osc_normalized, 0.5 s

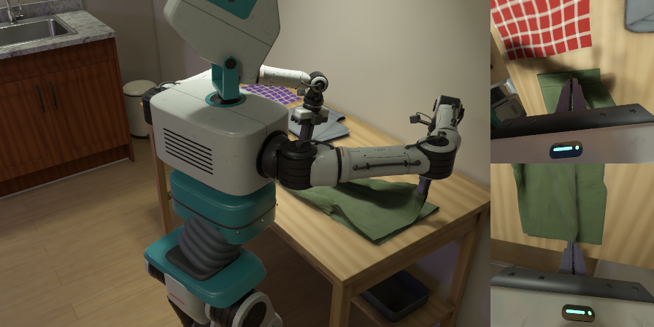R 525 -357 910, -14 4 -99, 95 -27 -15, 2. L 529 89 867, -20 5 -98, 94 -26 -21, 4. Base. Camera -729 -798 1771, 62 58 -53, 67 -74 -2

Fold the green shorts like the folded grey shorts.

[0.067, -0.019, -0.269, 0.000, 0.000, 0.000, 0.97, 0.041, -0.009, -0.119, 0.000, 0.000, 0.000, 0.98, 0.000, 0.000, 0.000]
